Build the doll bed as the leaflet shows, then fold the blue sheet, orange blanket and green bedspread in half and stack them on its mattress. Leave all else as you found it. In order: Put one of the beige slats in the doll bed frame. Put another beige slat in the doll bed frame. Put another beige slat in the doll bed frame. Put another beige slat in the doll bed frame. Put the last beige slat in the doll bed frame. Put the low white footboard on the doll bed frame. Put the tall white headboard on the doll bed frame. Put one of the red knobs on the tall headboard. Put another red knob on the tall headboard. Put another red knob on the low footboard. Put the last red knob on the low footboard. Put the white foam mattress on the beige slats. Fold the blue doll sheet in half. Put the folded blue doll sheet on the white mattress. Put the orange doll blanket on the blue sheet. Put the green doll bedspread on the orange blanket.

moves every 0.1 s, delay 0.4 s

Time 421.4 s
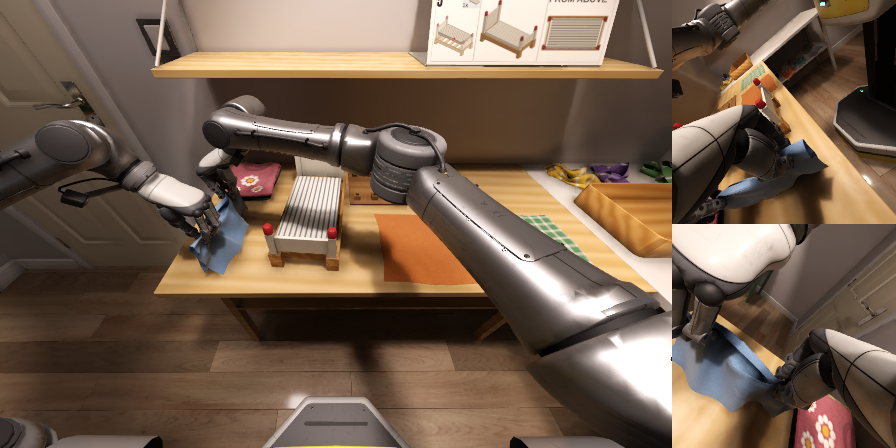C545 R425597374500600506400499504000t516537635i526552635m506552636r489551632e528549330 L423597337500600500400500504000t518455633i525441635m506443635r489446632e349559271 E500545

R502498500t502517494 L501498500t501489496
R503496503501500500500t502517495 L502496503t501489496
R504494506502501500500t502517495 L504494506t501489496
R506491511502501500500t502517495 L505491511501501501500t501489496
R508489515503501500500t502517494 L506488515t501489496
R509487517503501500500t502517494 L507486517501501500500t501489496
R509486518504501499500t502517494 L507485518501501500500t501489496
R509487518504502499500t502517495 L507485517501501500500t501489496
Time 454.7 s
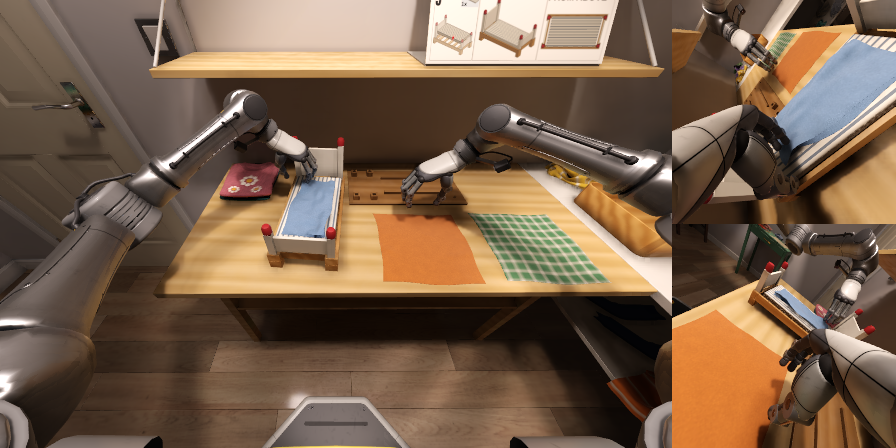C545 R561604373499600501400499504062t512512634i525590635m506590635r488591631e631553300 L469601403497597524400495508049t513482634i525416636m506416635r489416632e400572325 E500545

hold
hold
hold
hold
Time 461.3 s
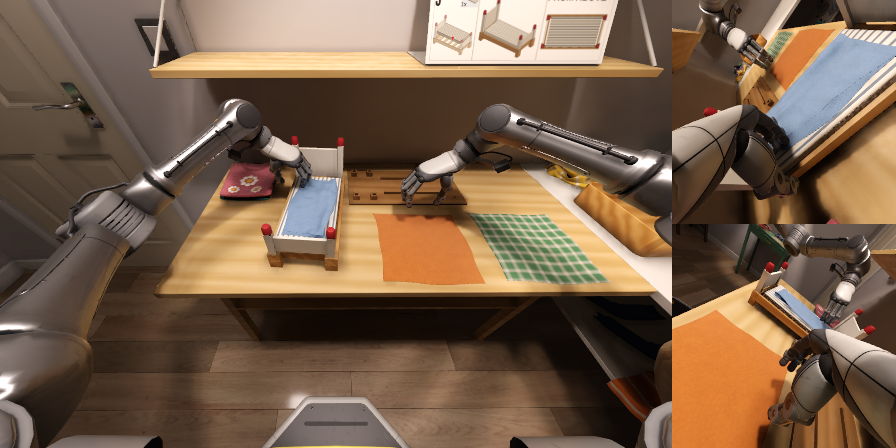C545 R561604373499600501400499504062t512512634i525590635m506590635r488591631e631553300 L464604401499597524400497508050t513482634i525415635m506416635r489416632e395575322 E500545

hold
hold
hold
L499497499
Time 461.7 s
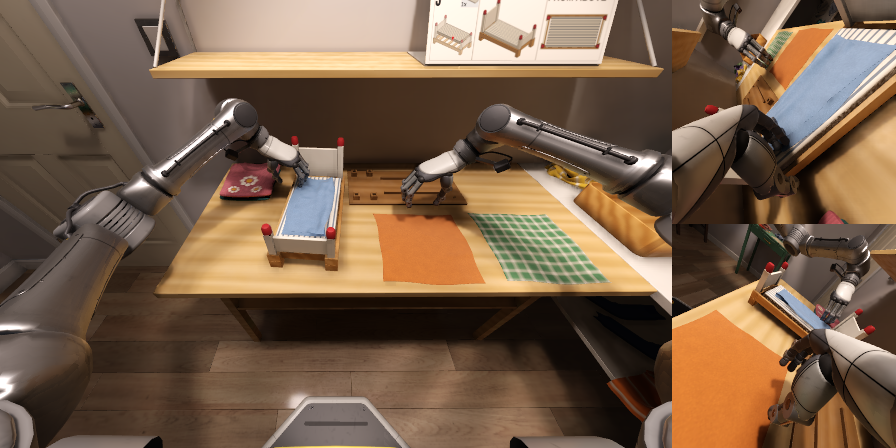C545 R561604373499600501400499504062t512512634i525590635m506590635r488591631e631553300 L462604402499597524400497508049t513482634i525416636m506416635r489416632e395575322 E500545

L499494499
L500490498
L500488497i500499500
L501490492498500501500
L502493487496500502500
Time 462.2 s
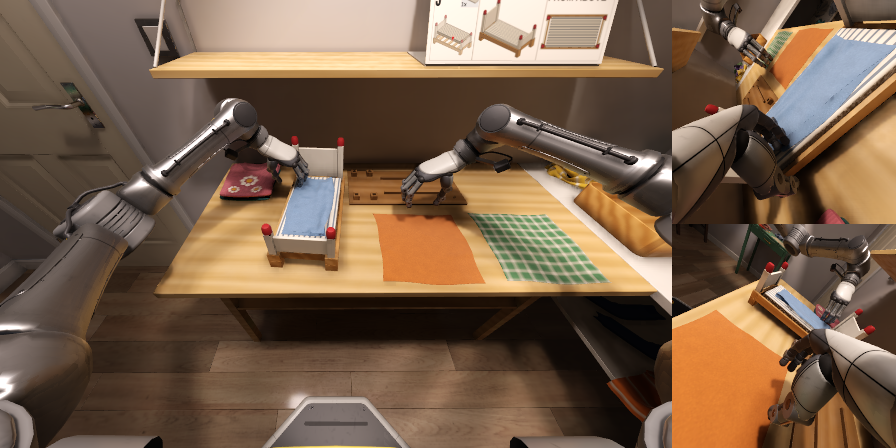C545 R561604373499600501400499504062t512512634i525590635m506590635r488591631e631553300 L462604402498597524400496508049t513482634i525417636m506416635r489416632e395574322 E500545

L503495480495499504500
L505497475493499505500
L506498473492499505500
L505498474492500504500
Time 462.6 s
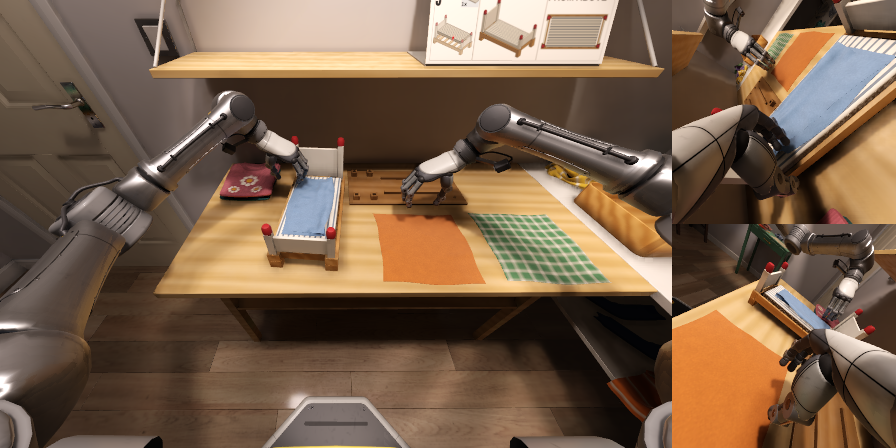C545 R561604373499600501400499504062t512512634i525590635m506590635r488591631e631553300 L462600400497597522400495508049t513482634i525417635m506416635r489416632e395572322 E500545

L504500477493500504500
L503503482494499504500
L502506488495499503500
L501507492496499502500
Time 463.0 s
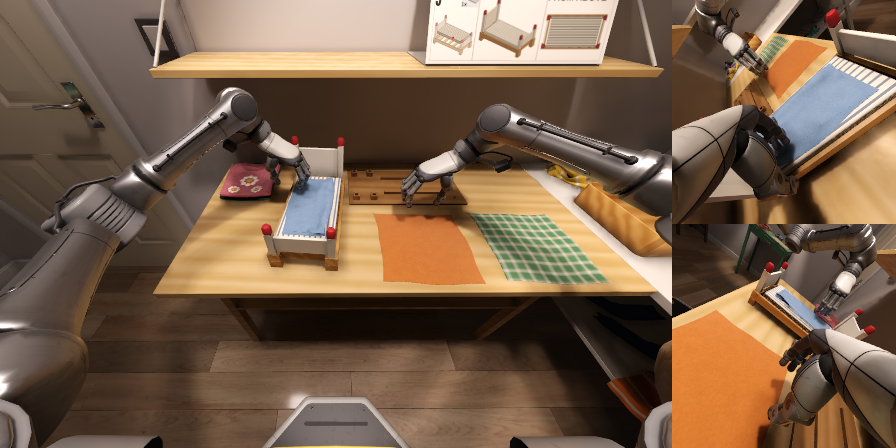C545 R561604373499600501400499504062t512512634i525590635m506590635r488591631e631553300 L464599389490599512401489507049t513482634i525417635m506416635r489416632e393571322 E500545

L500506495497500502500
L500504496498500502500
L500502497
hold
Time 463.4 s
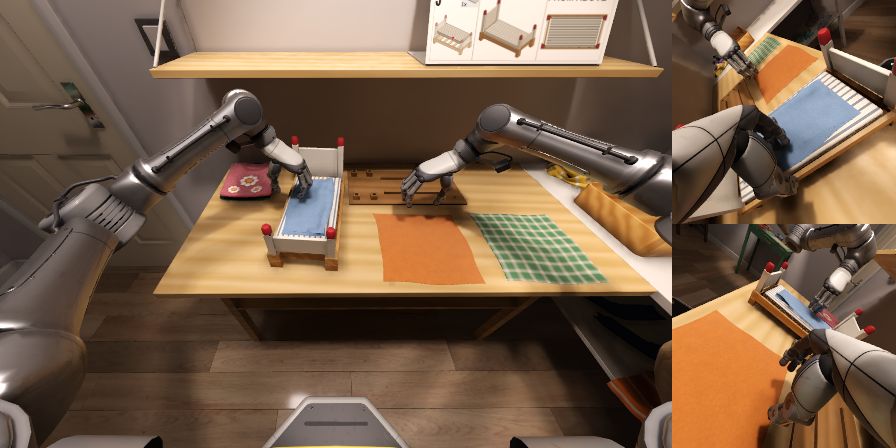C545 R561604373499600501400499504062t512512634i525590635m506590635r488591631e631553300 L465601382484599504402484508049t513482634i525417635m506416635r489416632e394571322 E500545

hold
hold
hold
L499501499
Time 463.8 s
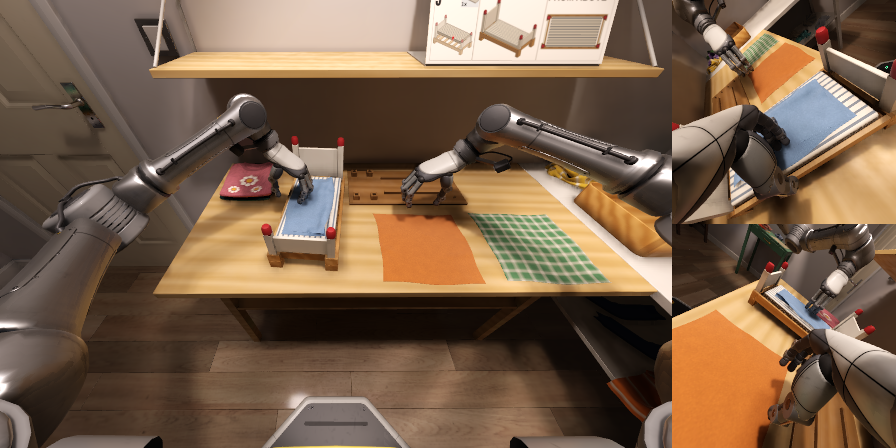C545 R561604373499600501400499504062t512512634i525590635m506590635r488591631e631553300 L465603380482598502402482508049t513482634i525417635m506416635r489416632e394571322 E500545

hold
L500501499
hold
Li500499500
L499501499
hold
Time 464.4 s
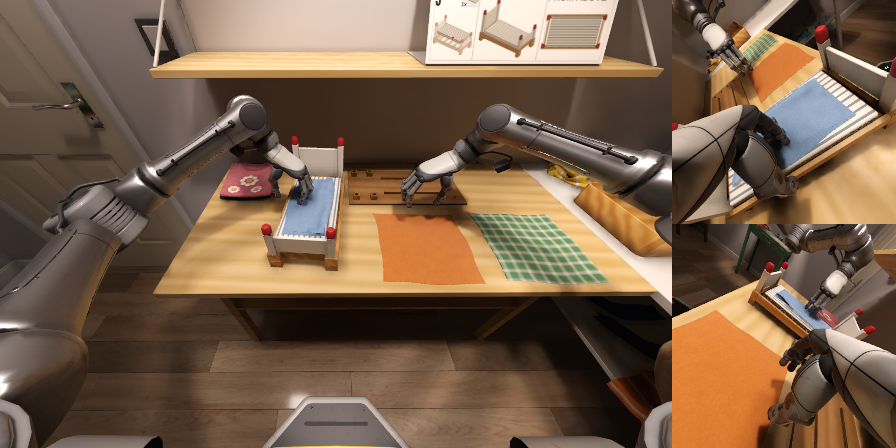C545 R561604373499600501400499504062t512512634i525590635m506590635r488591631e631553300 L465604380482598502402482508049t513482634i525417635m506416635r489416632e394572322 E500545

L499502498
L497501497i500498500
L496501496
L496501496
L496501495
L495501495
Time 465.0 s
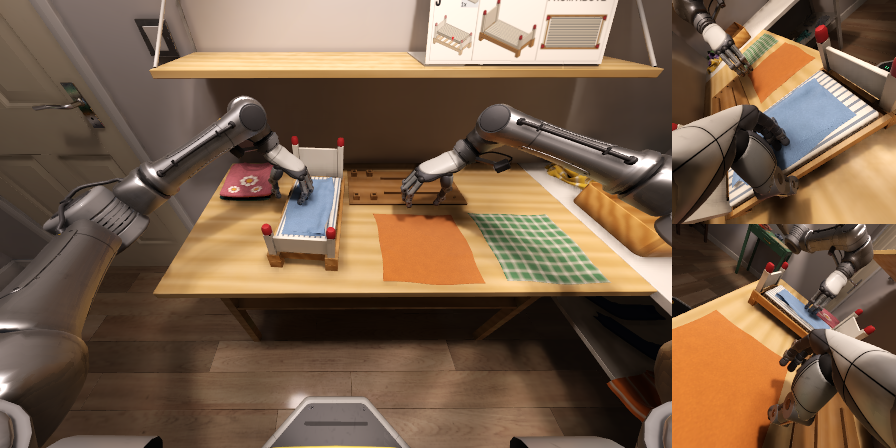C545 R561604374499600501400499504062t512512634i525590635m506590635r488591631e631553300 L465604380483598502402483508049t513482634i524417635m506416635r489416632e394572322 E500545

L495501495
L496501495i501500500
L496501495
L496501495i501501501
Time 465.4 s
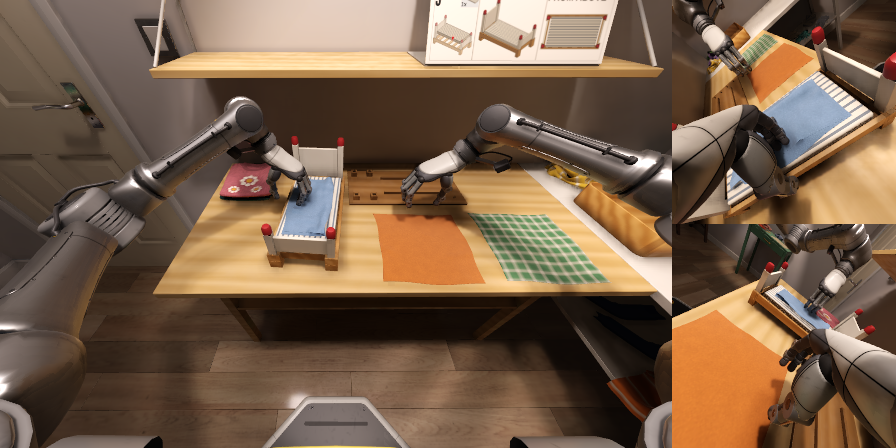C545 R561604373499600501400499504062t512512634i525590635m506590635r488591631e631553300 L464604379483598502402483508050t513482634i524415635m506416635r489416632e392572321 E500545

L496501496
hold
hold
Li501501500
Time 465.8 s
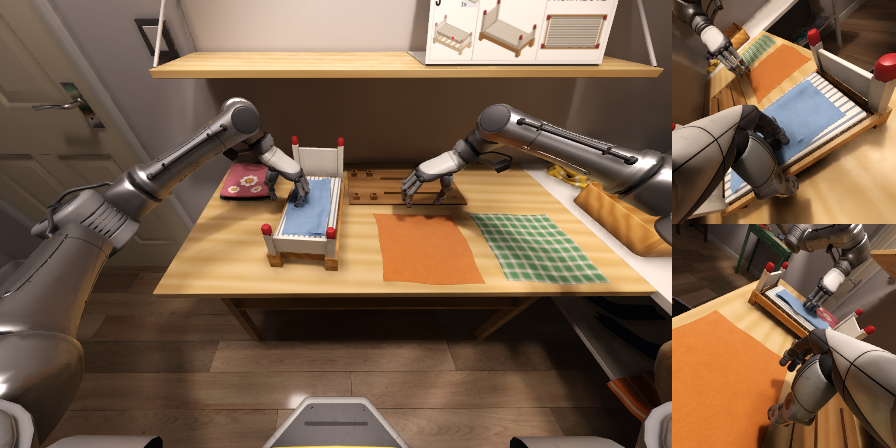C545 R561604374499600501400499504062t512512634i525590635m506590635r488591631e631553300 L462604377483598502402483508050t513482634i525416635m506416635r489416632e390573320 E500545

hold
L499500499
L498498499
L498494500
L499490501
L502489504501501499500i499500499
L505491510502501498500
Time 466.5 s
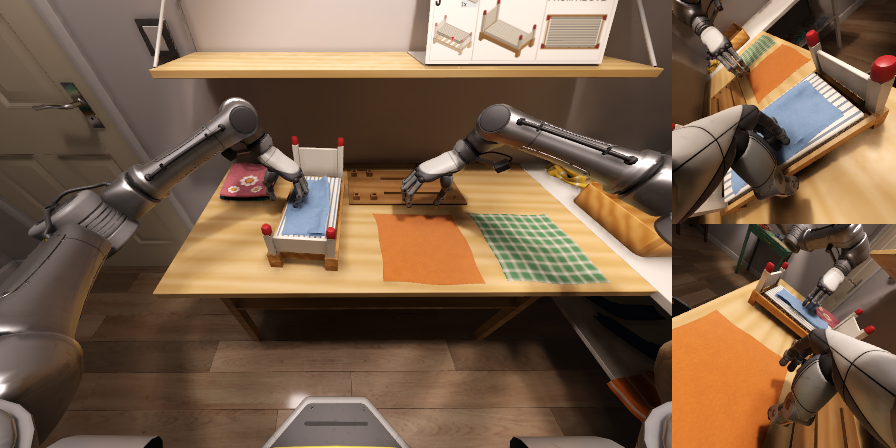C545 R561604374499600501400499504062t512512634i525590635m506590635r488591631e631553300 L462603377483598501402482508049t513482634i526416636m506416635r489416632e390572320 E500545

L508494518505501497500i499500500
L511496525507501495500
L513498529508501494500
L513498530509501494500
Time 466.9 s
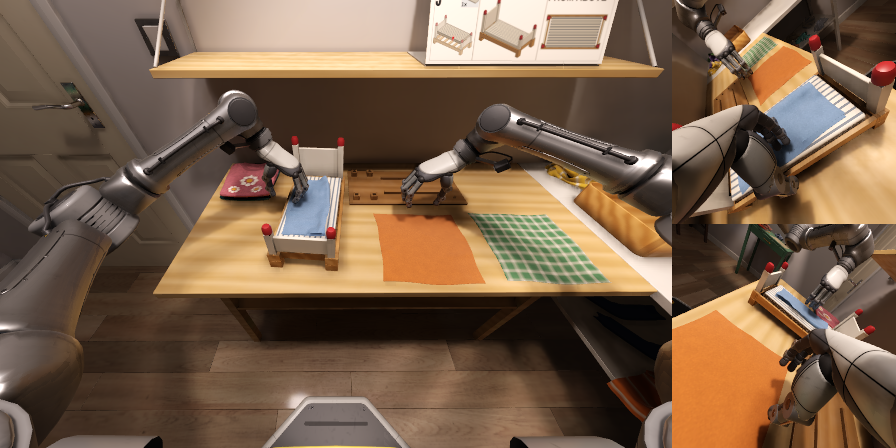C545 R561604374499600501400499504062t512512634i525590635m506590635r488591631e631553300 L463600380484599503402484508049t513482634i525417635m506416635r489416632e392570321 E500545

L513499529509500495500
L511501526508500495500
L508504520507501496500
L504507514505501498500
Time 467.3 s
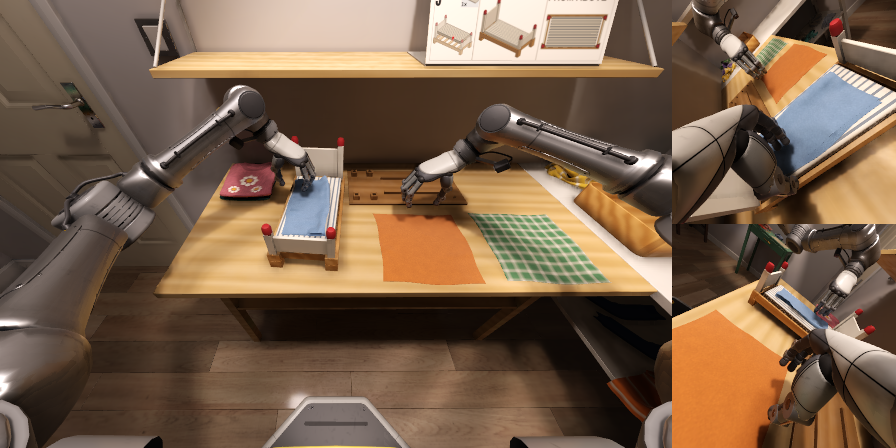C545 R561604373499600501400499504062t512512634i525590635m506590635r488591631e631553300 L469599393492599514401491509049t513482634i525417636m506416635r489416632e398571324 E500545

L502508508503500499500
L500507502
L500506499
L500504499
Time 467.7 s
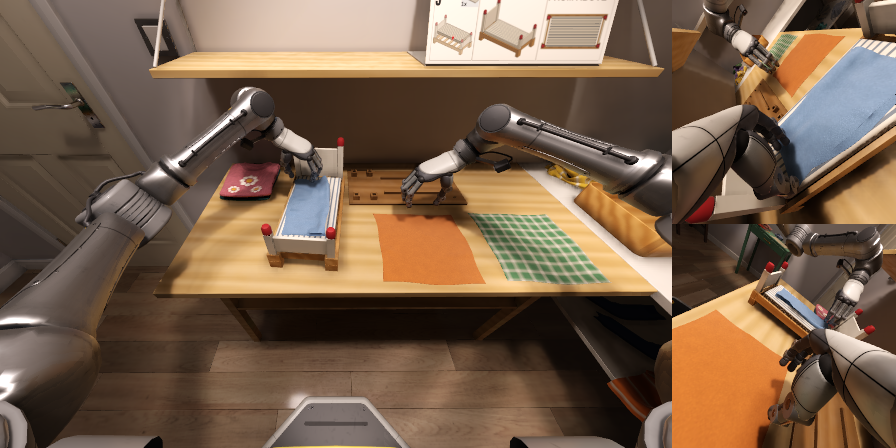C545 R561604373499600501400499504062t512512634i525590635m506590635r488591631e631553300 L473600403498597522400495509049t513482634i525417636m506416635r489416632e404572326 E500545

L499502499
L499501499
hold
hold
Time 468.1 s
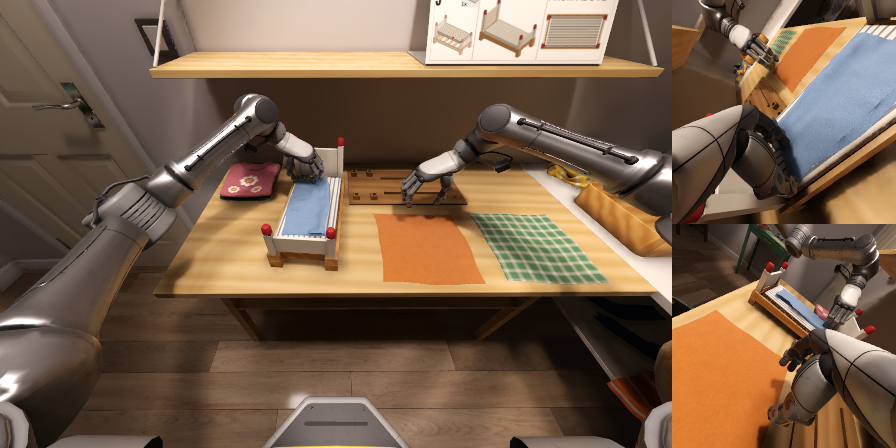C545 R561604373499600501400499504062t512512634i525590635m506590635r488591631e631553300 L473603404498597524400496508049t513482634i525417636m506416635r489416632e404574326 E500545

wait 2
L499500499
L499501499
L500501498
L500502498
L499502499i501499500
